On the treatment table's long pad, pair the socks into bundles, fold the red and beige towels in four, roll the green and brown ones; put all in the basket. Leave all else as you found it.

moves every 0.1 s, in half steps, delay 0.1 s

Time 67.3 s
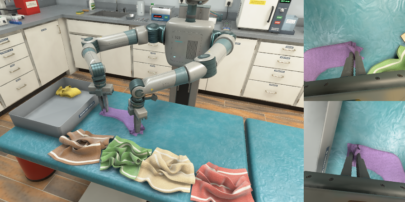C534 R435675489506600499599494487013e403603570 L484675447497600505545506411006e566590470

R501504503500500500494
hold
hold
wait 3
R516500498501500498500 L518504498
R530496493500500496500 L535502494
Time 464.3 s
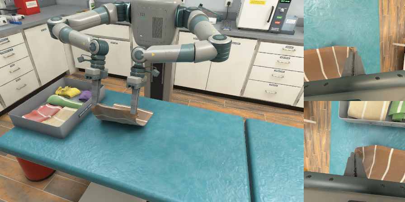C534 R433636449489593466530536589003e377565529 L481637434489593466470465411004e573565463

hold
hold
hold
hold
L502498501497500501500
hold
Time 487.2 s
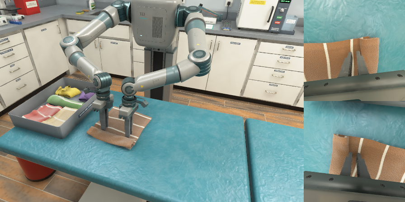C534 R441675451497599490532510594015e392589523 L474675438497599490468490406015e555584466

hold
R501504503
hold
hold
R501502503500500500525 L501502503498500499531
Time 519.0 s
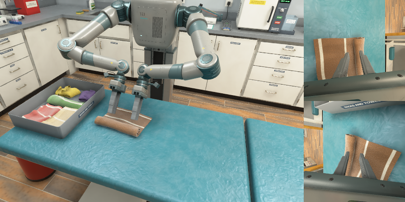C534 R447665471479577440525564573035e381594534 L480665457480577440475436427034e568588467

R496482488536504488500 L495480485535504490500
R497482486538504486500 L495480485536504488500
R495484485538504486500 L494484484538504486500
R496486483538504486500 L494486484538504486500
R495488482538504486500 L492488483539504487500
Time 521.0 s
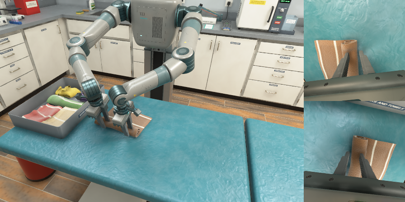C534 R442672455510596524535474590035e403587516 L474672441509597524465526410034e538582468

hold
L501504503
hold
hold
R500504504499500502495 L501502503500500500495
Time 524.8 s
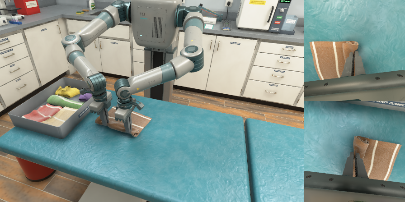C534 R442670456502600507536493593007e394585520 L474670441503600506464507407005e549578465

R506480523454500516500e453488529 L509476523455500518500
R507484526454500516500 L510482528455500518500
R508486529453500517500 L511486531455500518500
R508490532453500517500 L512490534455500518500
R510492533453500517500 L512492536455500518500
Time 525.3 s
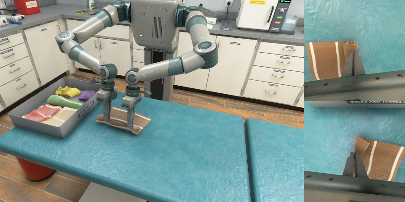C534 R443667460489596473535529589007e384584528 L476666446490596473465471411004e564574464

R510496535456500517500 L511494538453500517500
R511500538456500517500 L513498539453500517500
R513504539456500517500 L513504542453500517500
R513508542453500517500e516556513 L514510545455500518500
R513512542453500517500 L514516545455500518500e500576522
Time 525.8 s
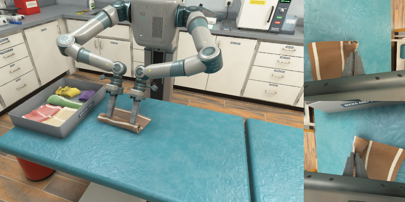C534 R445667466480583449530555578007e383590531 L478666452480583448469444423004e568580465

R513514542454500516500 L512520544456500517505e494580524
R512514536460500514500 L511520538461500515500e488574526
R511512531468502513500 L508516532468500513500
R507508522478502507500 L506510520478500507500
R504504512 L504504512488500504500
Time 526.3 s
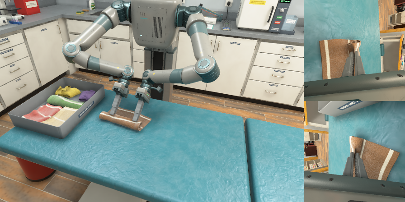C534 R448670474471561427522579557006e388603533 L481669460471562427477421443004e568597470

hold
hold
hold
hold
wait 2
R501496503503500499515 L502496501501498498517
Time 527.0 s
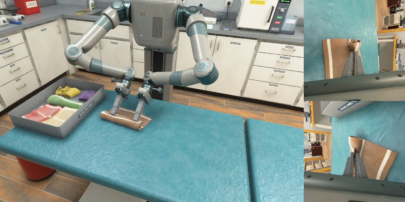C534 R448670474470559425522581554006e389604534 L481670461470559425478419445004e568598471

L502494501503498499500
R501494503503500499500 L501494503503500499500
hold
hold
hold
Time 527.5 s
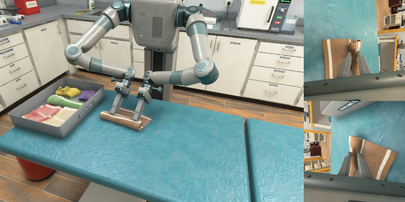C534 R448670475470560426522580556021e388604533 L481670461471560426478420444021e568597471

R502498511 L502498511
R506498520 L506498520
R509498527503500499500 L509498527503500499500
R509498530506500499500 L511498531507500497500
R511496531509500497500 L511496531509500497500
R511496531512500496500 L509496530510500495500
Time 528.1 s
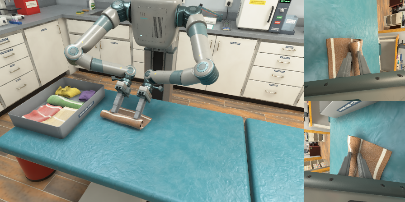C534 R450670479471561427522579557021e388605534 L483669465471562427477421443021e568598471

R506494523509500497500 L506496523509500497500
hold
hold
hold
hold
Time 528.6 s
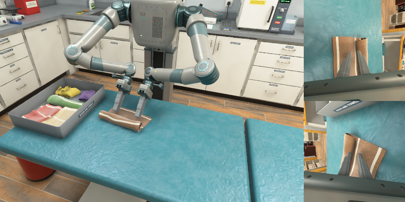C534 R451669482472565430524576561021e388605534 L484669468472566430476425439021e569598471

hold
hold
hold
hold
hold
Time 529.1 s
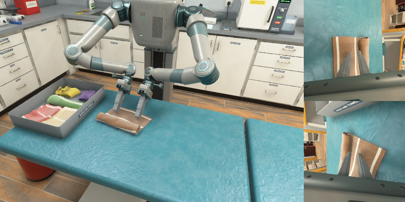C534 R451669482472565430524576561021e388604534 L484669468472566430476425439021e569598471

hold
R500500500507502497500 L497498501507502497500e497482493
R498500499514504493500 L497498498514504493500
R495500497525508487500e485470493 L493498496524506489500
R492500497533510486500 L493498493533508486500
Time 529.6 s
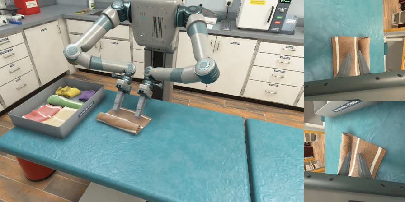C534 R450669482473571435527571565021e387603534 L483669468473570434473429435021e569594469

R491498496539510485500 L492500495539510485500
R492498495540510483500 L491498492540512483500
R493498496541508481500 L490498493542510482500
R491500496541506481500 L488500492542506482500
R491504496542502479500 L488504492544502481500
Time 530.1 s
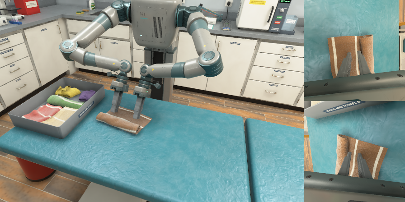C534 R448670480479588458539548579021e383596533 L481670466480588457461453421021e569582466

R491508496542500479500 L488508492544500481500e465452487
R492512495542500479500 L488512492542500479500e462462489
R492518495540500478500 L490516493541500481500
R495522497535500482500 L491522496536500485500
R498524496529500485500 L494524498529500488500
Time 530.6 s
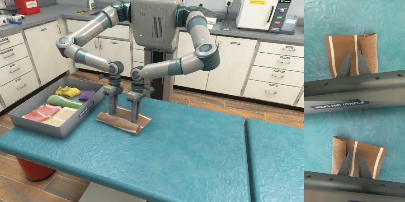C534 R446673479492598484544518588021e381592533 L479673464493598484456482412021e563575464

R501518498518500490500 L497518501519500493500
R500510500
hold
hold
hold
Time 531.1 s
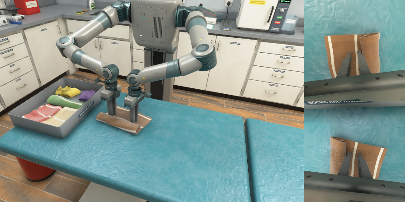C534 R446675479496600492544508589021e381592533 L479675464496600492455491411021e560576464

R499502502500500500525 L501502503500500500526
hold
hold
hold
hold
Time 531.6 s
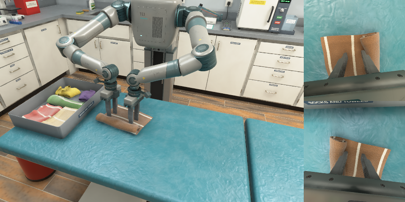C534 R446675479497600493544508589046e381592533 L478675464496600493455492411047e560576464

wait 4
R501492506499500502495 L502492504498498499495
R502480508499498502500 L503478507
R500460504503498499496 L502458504501496498495
R498444499507496497500 L500444500507498497496
R495438490512498496500e498458484 L498438489513498494500
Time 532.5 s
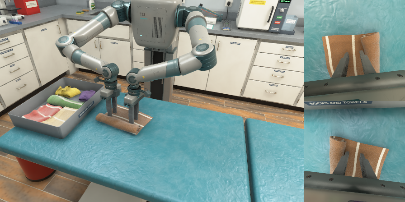C534 R446671479497600493544507590037e380589532 L479671464497600493456492410037e561573463

R491442480517498492500 L493444478517498492500
R486456470523500491500 L487456468522500488500
R483468463526500489500 L480468461528500487500
R479478455528500487500 L477478454530500486500
R479484451529500485500 L475484450530500486500
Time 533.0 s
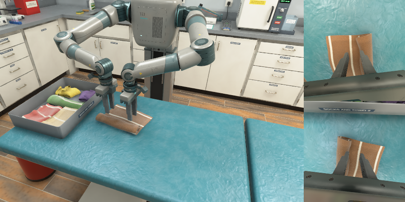C534 R444662474503600507543493590037e383583528 L476662459504600507457508410038e554570463

R476492449530500486500 L474492448530500486500
R478502450530500486500 L475502450529500488500
R479516455528500487500 L479516455526500489500
R483528463525500487500 L482528462525500487500
R489540476518500490500 L489540476518500490500
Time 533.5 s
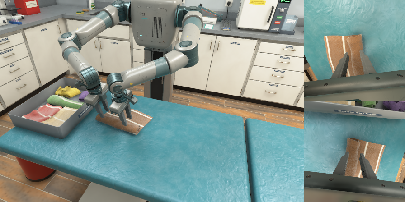C534 R439663464513595528541470586037e394585520 L471662448513595528459530414038e534576468

R495548490510500495500 L494548491
R501552503 L502552504504500498500
R507548512 L507548512
R506536513 L508536513e489520510
R503520509
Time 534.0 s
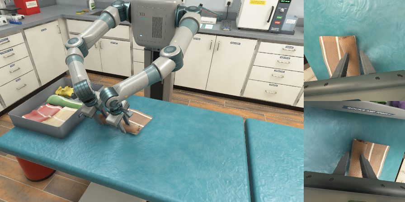C534 R438672462516593534540463584037e400590519 L470672447516593534460538417038e525583472

hold
hold
hold
R501502506500500500495 L502502504500500500495
hold
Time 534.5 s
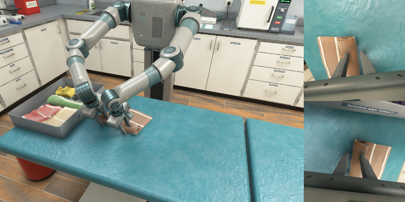C534 R439673463516593533540463584037e400590519 L471673448516593534460537416038e525582472

R502502504500500500495 L503500502500500500495
R501500503
R501500503500502500495 L502500501500500500495
hold
R499502502500500500495 L501500503498500499495
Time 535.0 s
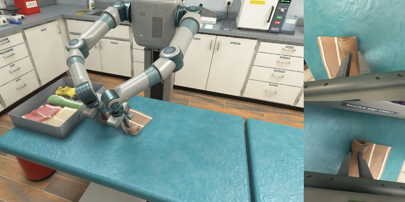C534 R439674463516593534540463584023e400591519 L471674448516593534460538417024e525583472

hold
R502502501500500500495 L502500504500500500495
hold
R501500503500500500495 L502500504499500502495
hold
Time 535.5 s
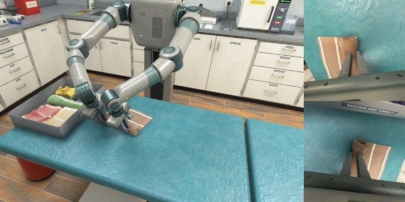C534 R439674463516593534540462584015e400591519 L471673447516593534460538417015e525583472

R501500503499500502497 L502500504498500499497
L503500502500500500500
R502502504499500502497 L503502502500500500497
R501502503500500500500
hold
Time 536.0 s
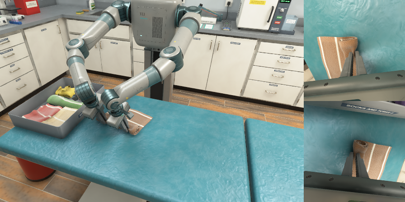C534 R439673463516593534540463584010e400591519 L471673448516593534460538417009e525583472

hold
R502504504500500500497 L502502504500500500497
R502502504500500500505 L502502504500500500505
R501504503500500500505 L503502502498500499505
hold
hold
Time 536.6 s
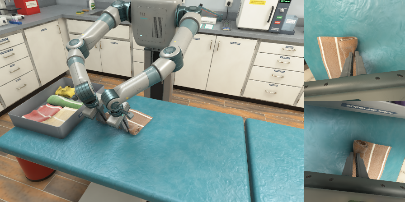C534 R439673463516593534540462584009e401591519 L471673448516593534460538417008e525583472

hold
R501496503492502505500e485490505 L502494501492500505500
R501486503483502508500 L503486499483500508500
R499476502471502515500 L503474499472502513500
R498468503463502517500 L502466501463502517500
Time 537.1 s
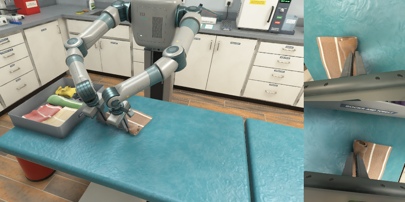C534 R439672463513595528541469586008e396588521 L471672447514595527458530414008e532580469

R500464507458502521505 L504462505458502521505
R502464511456502519500 L505462510457502522500
R506468513455502521505 L507468514457500522505e587450480
R508474517455500521500 L510472518457500522500e578460486
R510478521455500521500 L510478521455500521500e570468491
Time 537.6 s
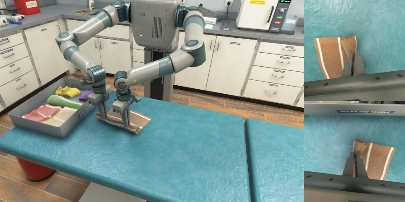C534 R439666464499600498545502589007e383584528 L471666449500600498456498410006e551570464

R511482524455500521500 L513480525455500521500e561478494
R513486528455500521500 L513484528454500523500e554490497
R513490528455500521500 L515488531454500523500e548504500
R514494530455500521500 L514492533456502524500e541520503
R515496531457500522500 L516496534457502522505e534536506
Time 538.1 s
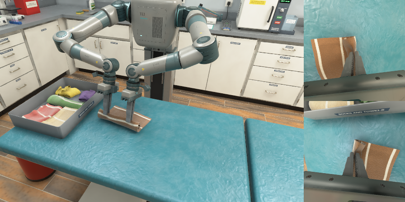C534 R441664469484594468542535584007e379584531 L474663454485594468458465416006e562568463

R516500534457500522505 L516498534455500521500e526548507
R518502535455500521500 L517502537455500521500e520560510
R518508538455500521500 L518508538454500523500e515572514
R518516538455500521500 L517516540454500523500
R518522538454500523500 L518522538454500523500
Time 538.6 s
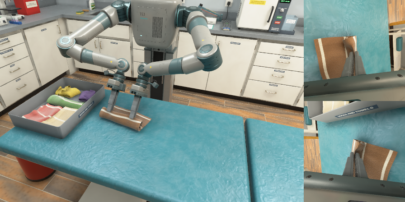C534 R444665475473579445535561571007e382591532 L477664460473579445464439430006e566576464

R518526535455500521500 L518528538454500523500
R517524533459500519500e549566501 L514526533461500520505
R514522526467500514500 L512524529467498517500
R510514518479500510500 L507516519479498510500
hold
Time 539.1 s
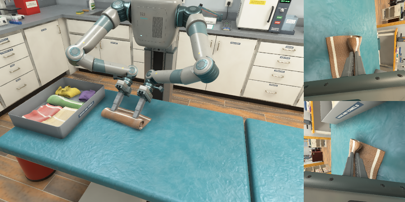C534 R448670482463556426525583550006e392606532 L480670467463556426475417450005e567597470

hold
hold
hold
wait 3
R499496502504502498517 L501496503503500499518
R499494502507502497500 L501494503507500497500
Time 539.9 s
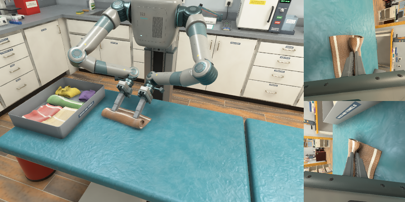C534 R448670482463554425524584549006e393607532 L480670467463555425476416451005e566598471

L501492503
R501496503504500498500
hold
L501498503
hold
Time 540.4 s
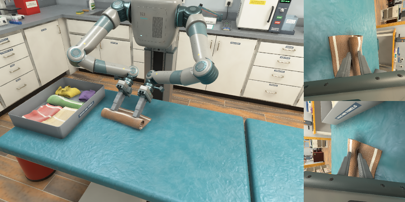C534 R448670482463557427526582551023e392606532 L480669467464557427475418449023e567597470

hold
R507498512 L506498513
R510498521 L510498521e499502502
R515498529504500498500 L515498529504500498500
R514496530507500497500 L514498530508500495500
R514496530510500495500 L512496529512500493500
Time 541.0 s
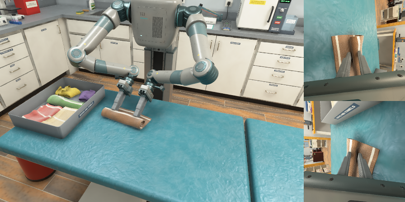C534 R449670485464558427526581552023e393607533 L482669470464558427474419448023e567597471

R513496528513500494500 L511494526513500494500
R509496520510500495500 L510494518
hold
hold
L501498503501500498500
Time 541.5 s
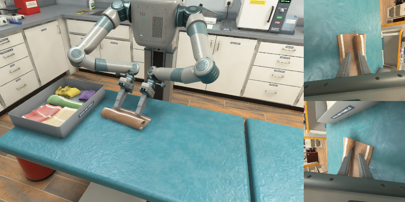C534 R451669489466564431529577557023e392607533 L484669474466564431472423443023e568596470

hold
hold
hold
R499490502507500497500 L500490500507500497500
R500482500513500494500 L500482500512500493500
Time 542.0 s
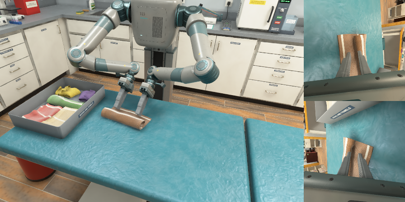C534 R451669489466564431529577557023e392607533 L484669474466564431471424442023e568596470

R500474500517500492500e479466491 L500474500517500492500
R500472500518500490500 L499472502517500492500
R499478502 L499478502513500494500
hold
hold
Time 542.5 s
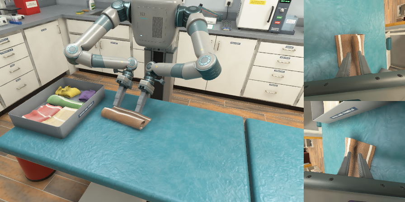C534 R451665489469573438532569565023e389602532 L484665474469572438468431435023e568589468

R502496501
hold
hold
R500492500508500495518 L500492500508500495519e500478493
R498488499516500494500 L501488498514500493500e500460488
R496480495526500489500 L499480494526500486500
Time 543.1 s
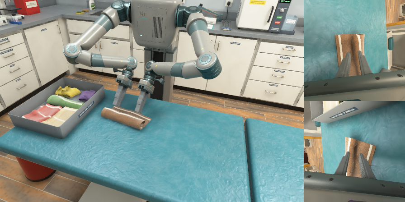C534 R451664489470574440533567566041e388602532 L484664474470574440467433434040e568588467

R497478493534500484500 L497478493535500482500
R495474490541500481500 L495474490541500481500
R497476491542500479500 L495474490544500481500
R494478487543500478500 L494478487544500481500
R496482488543500478500 L493482486544500481500
